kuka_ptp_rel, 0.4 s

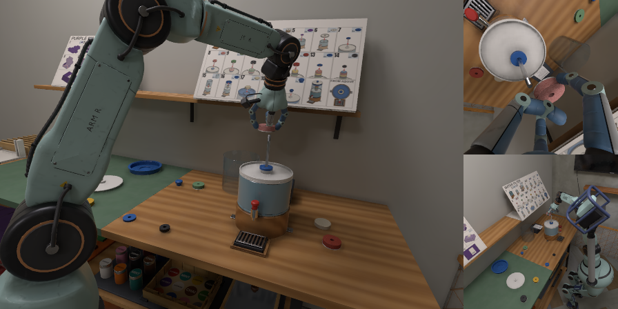R joints 37 10 78 30 69 -61, 497 -233 339, 42 14 -90, 86 27 44, 54, tips 0 28 103, 33 18 147, -34 19 148. Torso joints 165. Base. Camera -274 -387 484, 90 32 -29, 34 -94 5

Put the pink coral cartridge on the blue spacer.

PTP_REL {A1 1.46, A2 -0.56, A3 1.04, A4 0.44, A5 0.47, A6 -1.51}
GRIP(39.2)
